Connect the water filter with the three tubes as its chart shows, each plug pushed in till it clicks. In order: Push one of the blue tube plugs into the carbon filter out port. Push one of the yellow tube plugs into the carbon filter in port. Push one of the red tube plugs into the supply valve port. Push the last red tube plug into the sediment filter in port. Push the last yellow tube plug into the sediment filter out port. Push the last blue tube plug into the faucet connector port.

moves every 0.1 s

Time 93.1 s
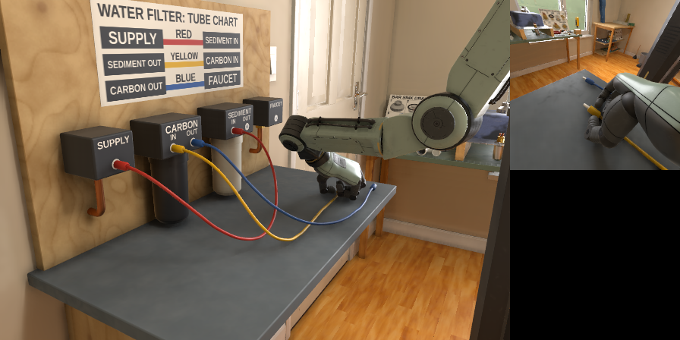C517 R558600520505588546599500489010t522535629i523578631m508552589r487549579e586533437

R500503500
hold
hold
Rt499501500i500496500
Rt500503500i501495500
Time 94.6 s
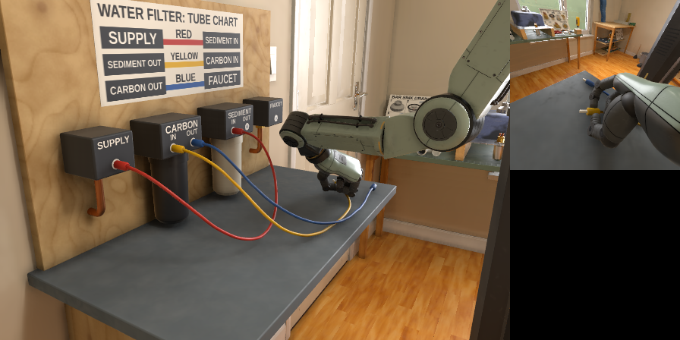C517 R558596520504588546599500490000t520542627i531567629m508552583r487549574e587534436

R492478497502496501500t504506498i492495498m500500496r500501497
R486476494503494501500m500500496r500501497
R479475491504490502500t504509496i500491495m500500496r500501497
R473474489505487503500t503511495i501489494m500500497r500501497
R470472488506485503500t503513494i502487493m500501498r500501497
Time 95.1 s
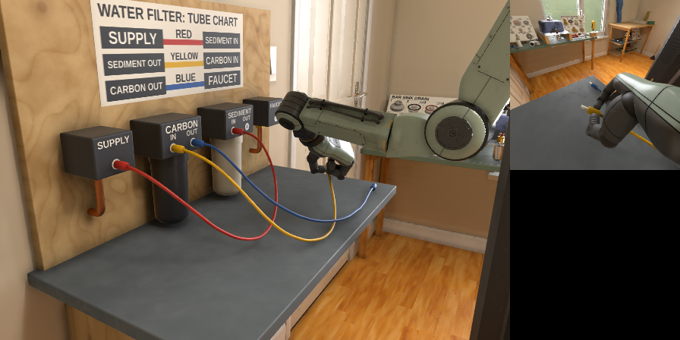C517 R546582516492585552600504508001t523540628i524569630m508552577r487550569e589536430

R468470487507484503500t503515493i503486492m500501498r500501498
R467471488506483503500t503517492i503484491m500502499r500501499
R468474489505482504500t503518491i503484490m500501499
R469476492504482504500t504519491i501481489
R472479494503481504500
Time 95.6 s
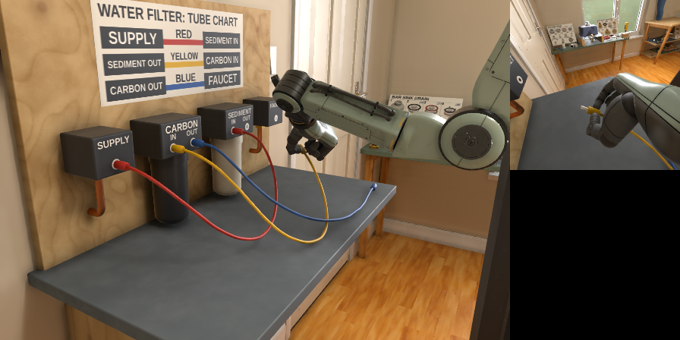C517 R528567510469579553591508540001t522541628i525568631m508554576r487551568e591538423

R473481496502481503500
R475484498501481503500
R477487499500481503500t504517492i504483490
R479490500499481503500t504518491i504482489
R481491501499483502500t504519491
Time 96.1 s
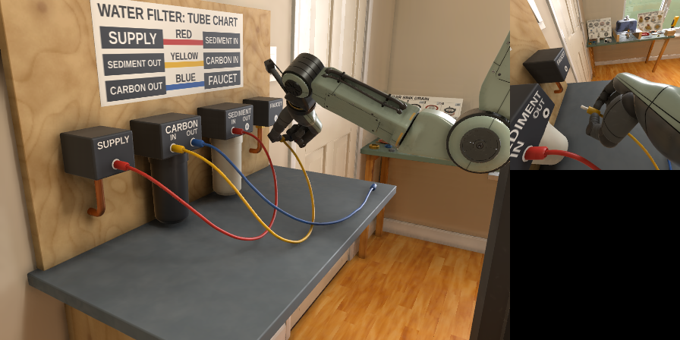C517 R514560509449577539571512569001t523541628i524568631m508554576r487551568e594539421

R484493502499486502500
R488494502499489502500t503517492i503483490
R491496501499491501500i504482489
R494498500499494501500i503483489
R498499500t503513495i501486492m500501499r500501499
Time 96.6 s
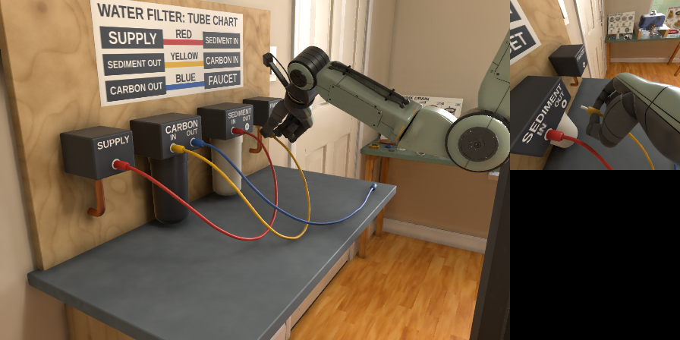C517 R508557509442576528558515580001t523541628i525568631m508554576r487552568e595539422

Rt503508497i501491495
Rm500500499
hold
Rm500499500
hold
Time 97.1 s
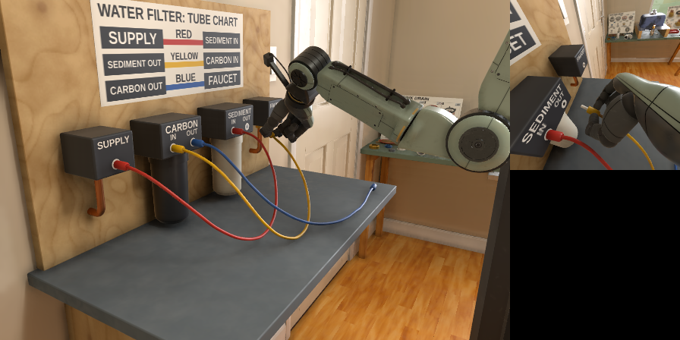C517 R508557509442576528558515580002t524540628i524569631m508554575r487552567e595539422

hold
hold
R498499502498498498500
R496497504496496495500
R494496506495494493500t501510496i502490494m500500501r500499501
R493496507495494492500t501509496i502491495
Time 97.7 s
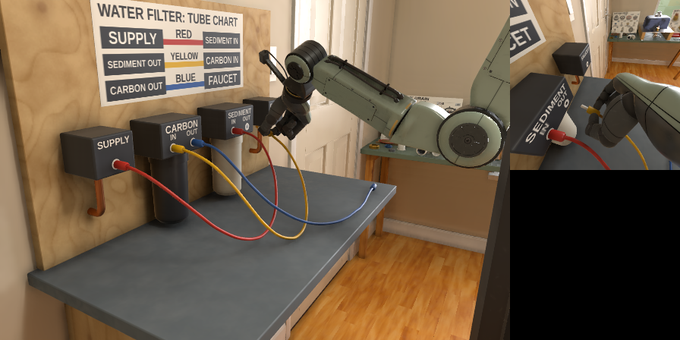C517 R507557510445581521555515582002t524540628i524569631m508554575r487552567e591538426

R493496507494494492500
R494495506494493492500
R494496506495494492500
R494496505495495493500
R495497504496496494500
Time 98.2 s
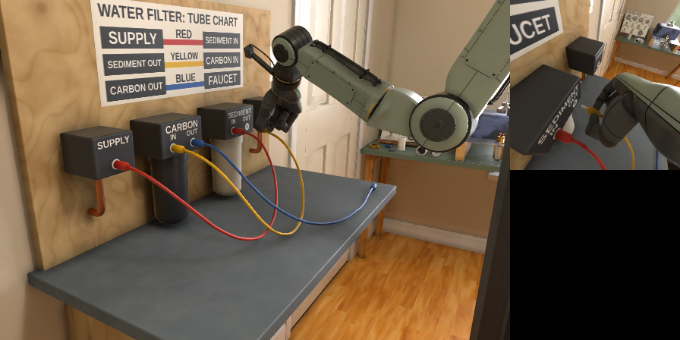C517 R504555513456590507547517587002t524541628i525569631m508554576r487551568e582533434

R496497503497496496500t502510496i502490494
R496498503498498498500t501509497i501490495
R496499504
R495500504
R495500503
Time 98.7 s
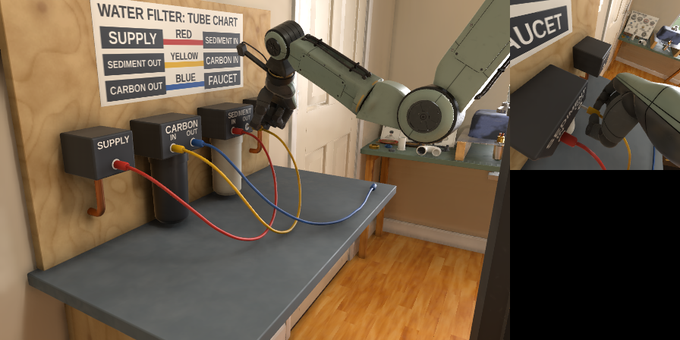C517 R501554515459591503545517587002t523540629i524569631m508554576r487551568e578530437

R495500502
R496500502
hold
Rt502511495i502489493
R499499500t502513494i503487492
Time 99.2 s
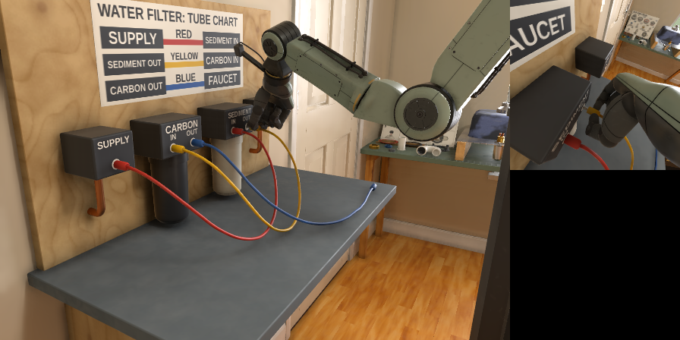C517 R500555516459591503545517587002t523540629i524569631m508554576r487551568e577530438

Rt502515493i503485491
Rt502517491i503484490
Rt503518490i503482488
Rt503519490i502480487
hold
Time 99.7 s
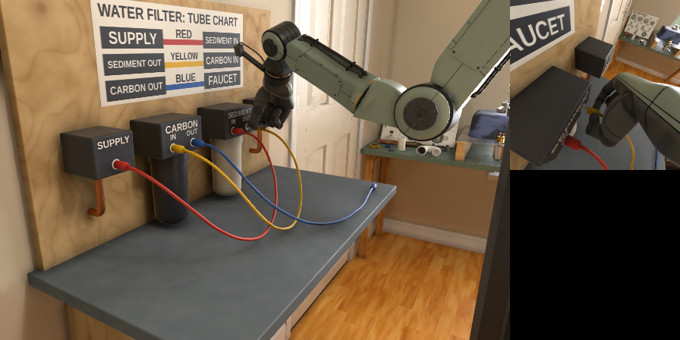C517 R500555516459591503546518587000t523542628i525568631m508554576r487551568e577529438

Ri504481488
hold
hold
R497499501
R494499503
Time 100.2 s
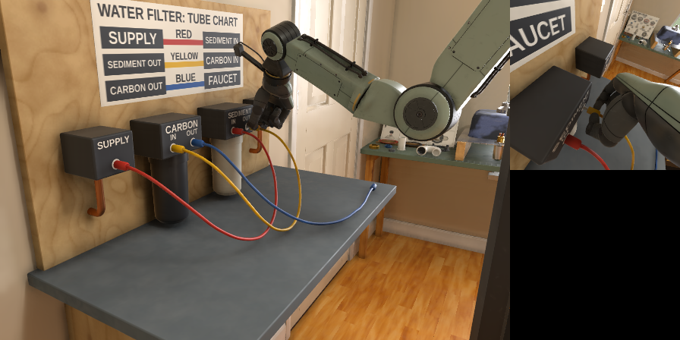C517 R500555516460591503545518587000t523542628i524568631m508554576r487551568e577529438

R493499504
R493500503
R491500503
R490500504
R489500504
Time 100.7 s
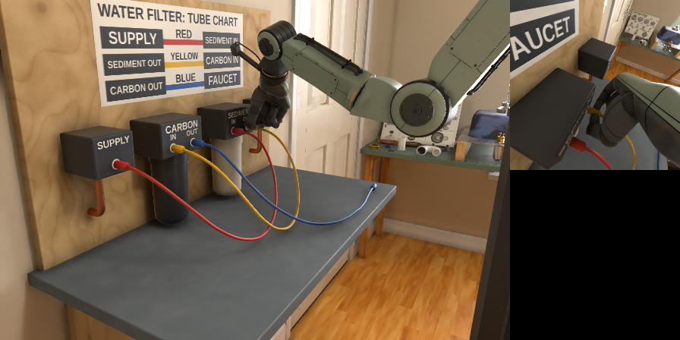C517 R498554517459591503546517587000t523542628i524569631m508554576r487551568e575528439

R490500504
R491500504t502518490
R491500504
R491500504
hold
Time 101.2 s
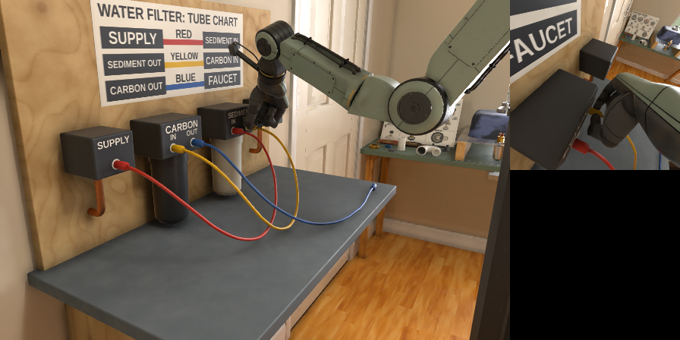C517 R497554518459591503546517587001t520542628i524569631m508554576r487551568e574527440

hold
hold
R495500502
R497500501
R499501500
R501500499
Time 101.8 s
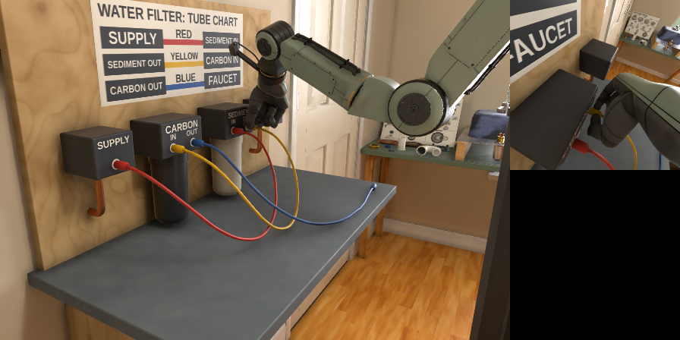C517 R497554518459591503546517587001t521542628i524569631m508554576r487551568e575528439

R502500498
R502500498
hold
R502500498
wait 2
R501501499t501510496i502490495
R500501499t500501500i500499500
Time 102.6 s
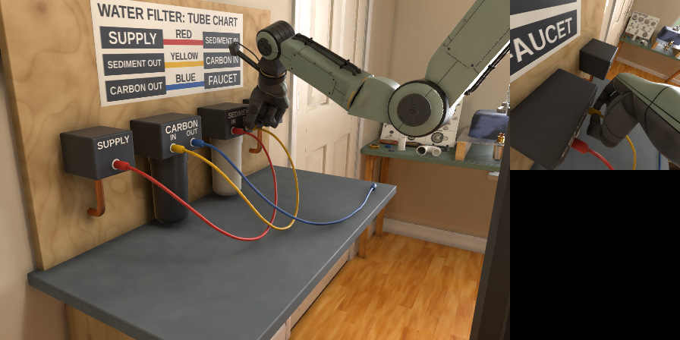C517 R497554518459591503545517587001t521541628i524568631m508554576r487551568e575528439

Rt500499500i500501500
hold
R500500500t500499499i500500499
R501498500i500501500
R506491497t500495500i499505500m500500501r500500501
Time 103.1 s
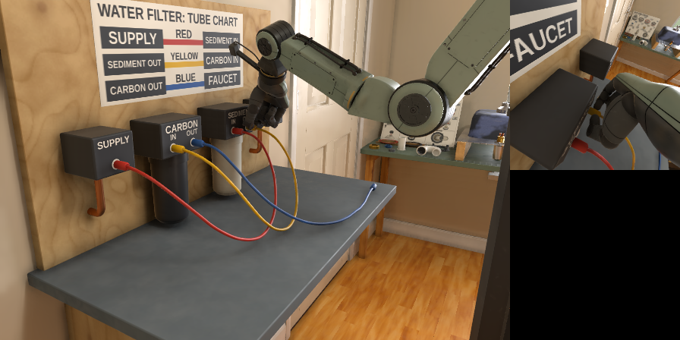C517 R497554518459591503545517587004t521539628i524571631m508554576r487551568e575528439

R511483495501501500500t501493501i499509499m500499506r500498505
R518481494502504501500t501495501i499507500m500498509r500499506
R525485494502506502500t501499501i500503500m500498509r500499506
R531491496503510504500t500502500m499500507r500499506
R536495498505513505500m499501505r500499506
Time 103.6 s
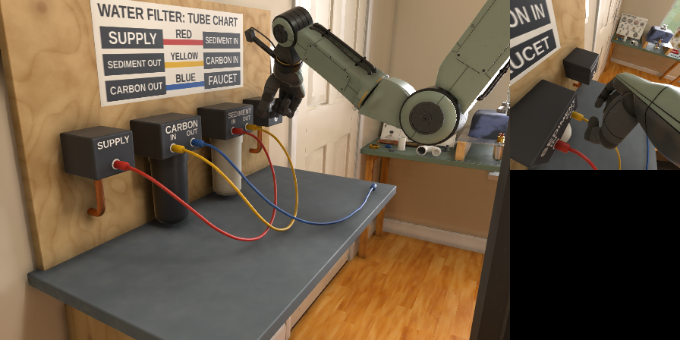C517 R508546515457590510553516583012t522534629i523578631m508552586r487550575e581532435

R541498497506515505500r500499504
R544499497506517505500m500500502r500499502
R545504498505518504500
R544509499504518503500r500500501
R542515500503519501500
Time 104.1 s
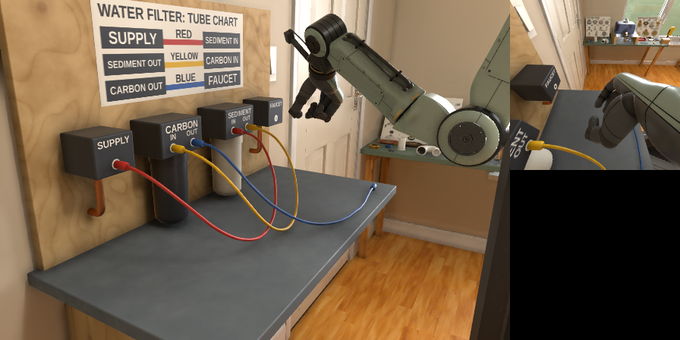C517 R532547515456584533575514565011t522535629i524578631m508552589r487548579e595539426

R540520500502520499500
R539524500501520498500
R538527501500519497500
R536529501500519497500
R535530501499519496500
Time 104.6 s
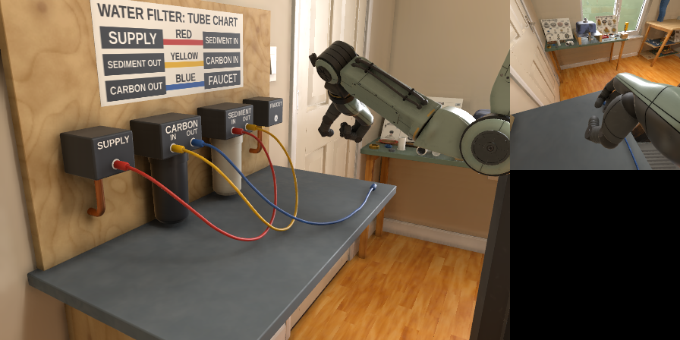C517 R554560515473584548593511534011t522535629i524578631m508552589r487549580e602541421

R533531502498519496500
R532533502497519496500
R531533502497518495500
R530532503497518495500
R526529503497516496500
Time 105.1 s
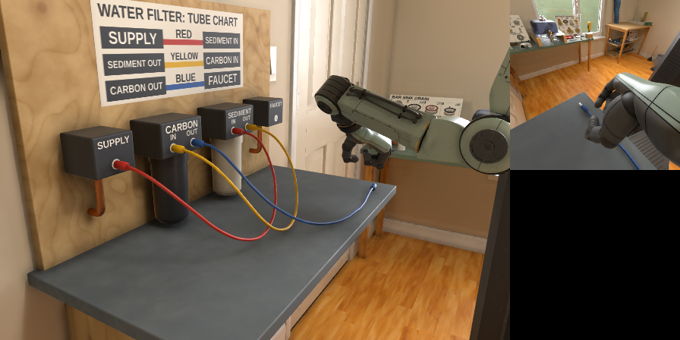C517 R572578517497587549600504499011t522535629i524578631m508552589r487549580e602540424

R523525502498513497500
R518520501498511497500
R513514501498508498500
R507507500499504499500
hold
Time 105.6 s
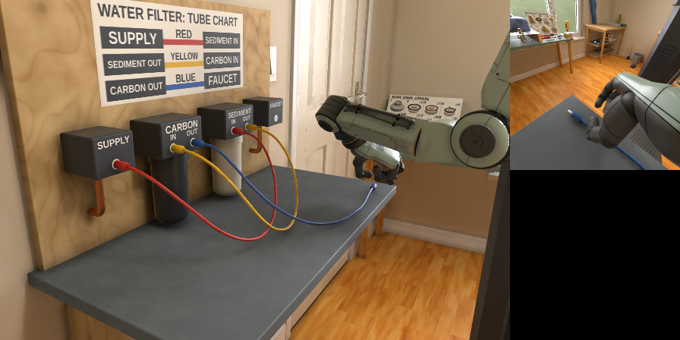C517 R582588517509588546598500481011t522535629i524578631m508552589r487549580e601540427

R500500500
R500500500
R500501501
R500506507500502500500
R501511514500503500500
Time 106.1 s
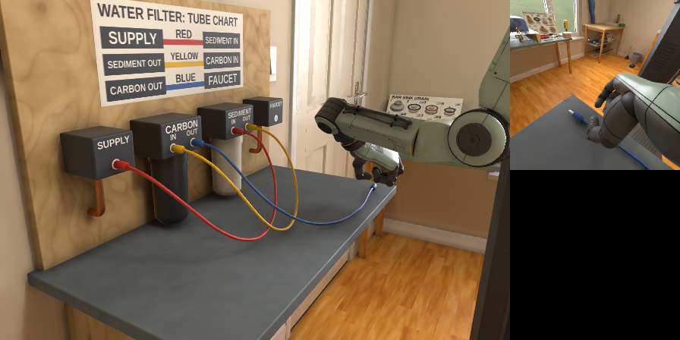C517 R582590519510588546598499479011t522535629i524578631m508552589r487549580e600539429

R501513517500503500500
R502513517500503501500
R502513514500502501500
R502513510500501500500
R501511506500501500500
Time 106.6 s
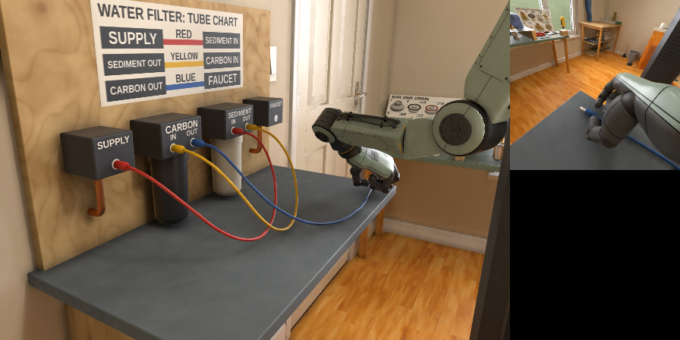C517 R583597527512588545597500475011t522535629i524578631m508552589r487549580e596536436

R500510504
R501508502
R501507501
hold
hold
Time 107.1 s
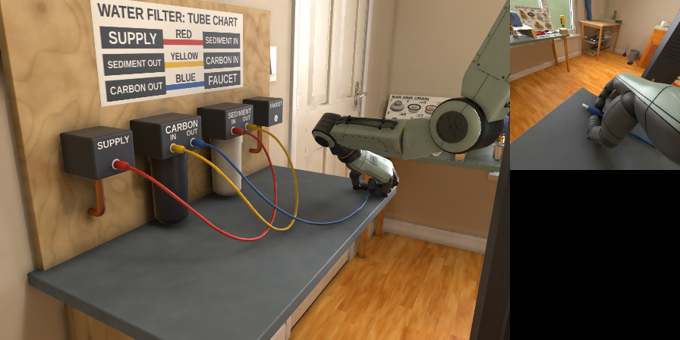C517 R583600528511588545597500475010t522536628i524578631m508552589r487549580e595536438

Rt500500501i500498500
Rt500504501i500495500
hold
Ri500495500
Ri501495500
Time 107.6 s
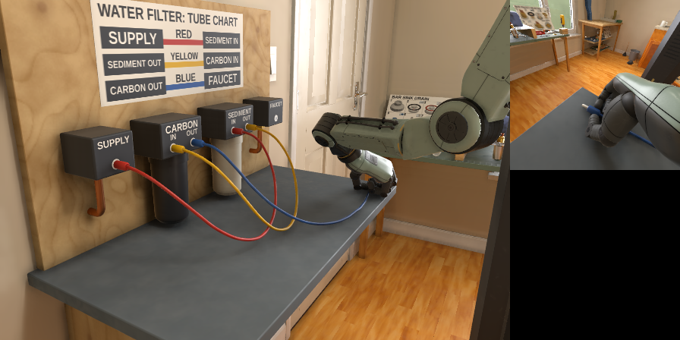C517 R583600528511588545597500475005t523539629i524573631m508552589r487549580e595536438

Ri501495500
Rt500500499i501497499
Rt501508496i502491495m500500497r500500497
R501502500t502515492i503486491m500500496r500500496
R501497500t502517491i503484490
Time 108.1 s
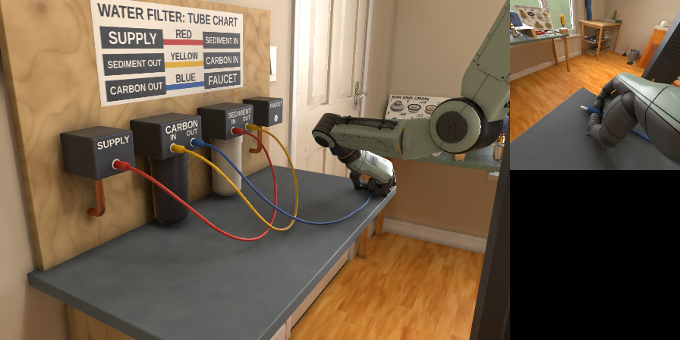C517 R583600528511588545597500475001t523541627i526569630m508552586r487549577e595536438

R500490499t502518492i502483491m500500496r500500497
R498483500501500500500t502514495i501487493m500500496r500500497
R494479502503498499500t502509497i502491496r500500497
R488479503505496498500t502507498i501493497m500500496r500500497
R482480505507494498500t502508497i501492496m500500496r500501497
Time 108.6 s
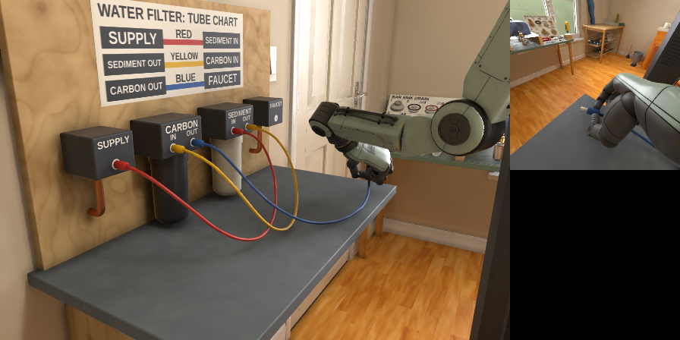C517 R579590529511586550598500479001t522541628i525569631m508552581r487549572e595536436

R477480506509492498500r500501497
R474480507511491497500t502508497i502493496m500500497r500501497
R470479508513490496500t502509496i502492495m500501497r500501497
R467477510514488497500t502511495i502490494
R466476510512486497500t502509496i501492495m500501498r500501498
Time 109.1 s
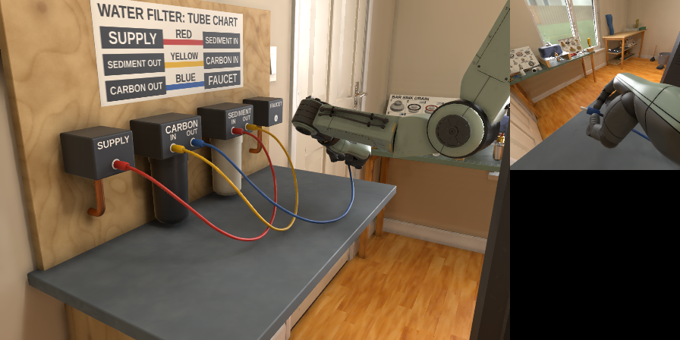C517 R563578535504572569600496498001t522541628i525569630m508553576r487551568e592536433

R467476509510484496500t502510496i501490495r500501499
R468478509508483496500t503512495i503488494
R470480509505482496500t503514493i503487492
R473481508502482496500t503516492i503485491
R475483507500481496500t503518491i501483490
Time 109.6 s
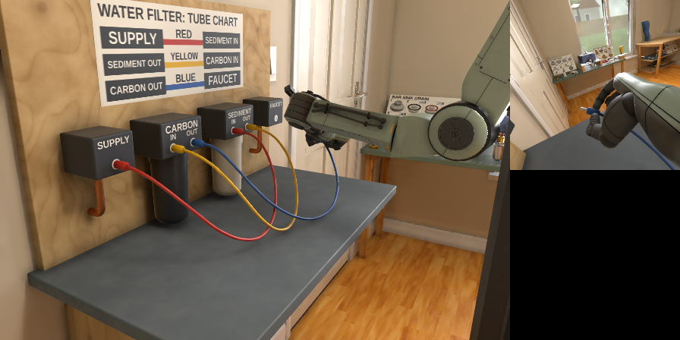C517 R545566540486566574595487530001t522541628i525568630m508554575r487551567e591537430

R477485507498481496500
R479487506497481495500t504519491i503482490
R481488506496482495500i502482489
R483489505496483496500
R485490504496486496500
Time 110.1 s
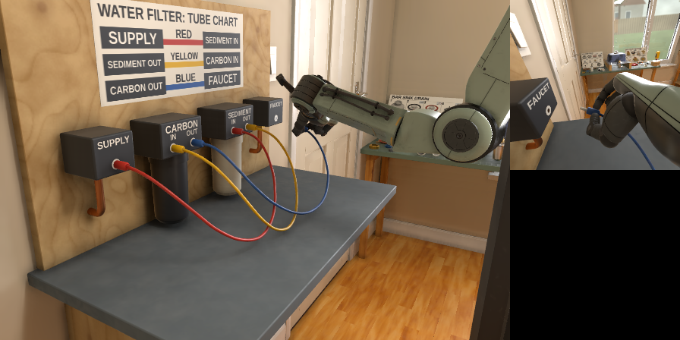C517 R534560543469573561578482560001t522541628i525568631m508554575r487551567e593537430

R488493504496488497500
R490494503497490498500t504517492i503483490
R494496502498493498500t504514493i502486492m500501500
R497497501499496499500t503510496i501490495m500501499r500501499
Rt503508497i502492496
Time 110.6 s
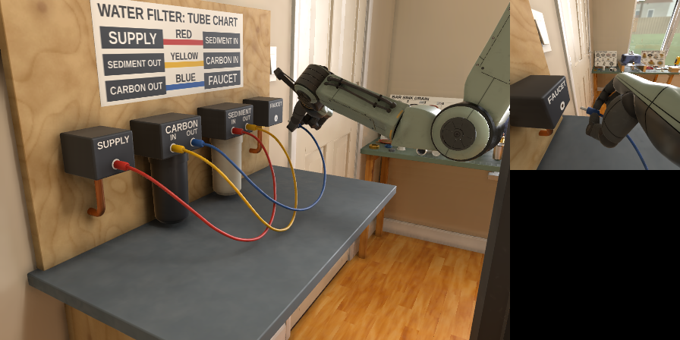C517 R530557544464577553568482571001t523541628i524568631m508555575r487552567e593537431

Rm501500500
Rm500500501
Rr500500501
hold
hold
hold
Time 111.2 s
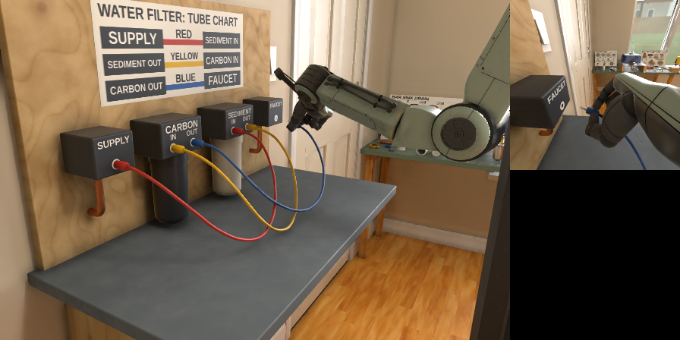C517 R530557544464577553568482571002t524541628i525569631m508555575r487552567e593537431

R497499502498498497500
R495497505495496494500
R493495507494495492500t502510496i501490495
R492494507493494492500t502509496i501491495
R492494507493494491500t501509496
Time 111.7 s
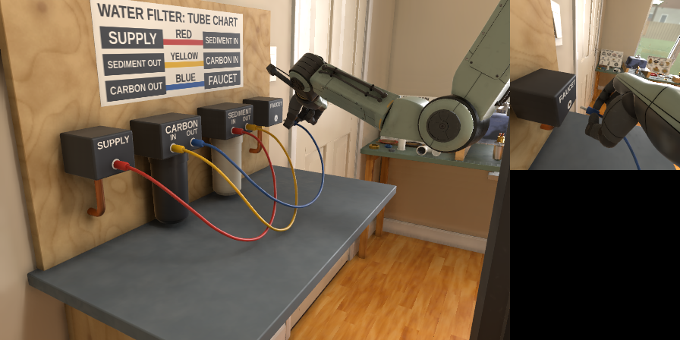C517 R527556546470585543560482578002t524541628i525568631m508555575r487552567e589535436

R492495507493495492500
R494496505494496493500
R495496504496496495500
R495498503498498497500
R495499504
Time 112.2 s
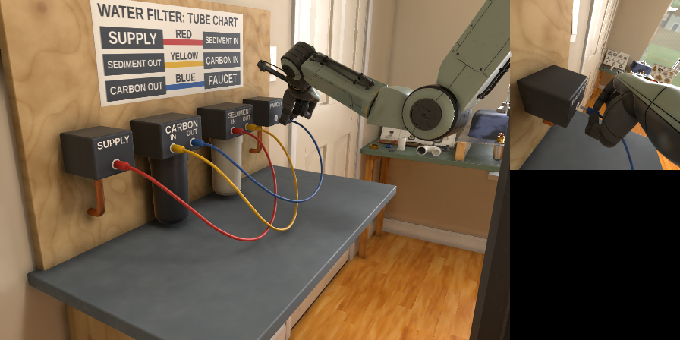C517 R523555549477591534553483583002t524541628i525568631m508555575r487552567e583530442

R495500503500500500500
R495500503
R496499503
R497499502
R498499501
